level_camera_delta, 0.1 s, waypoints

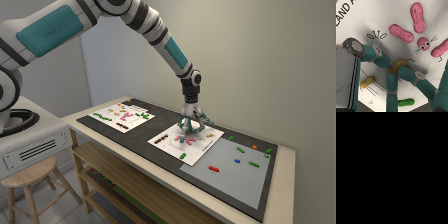R 128 425 687, 10 99 -10, -69 14 71, 19, tips 0 -18 133, 112 -37 129, 11 14 133, -10 14 132, -113 -37 129. Base. Camera 453, 1 43 90, 100 -3 0

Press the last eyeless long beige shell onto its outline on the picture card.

R500502497500500500499t500501500i500500500m500500500r501500499l500500500 B500500500
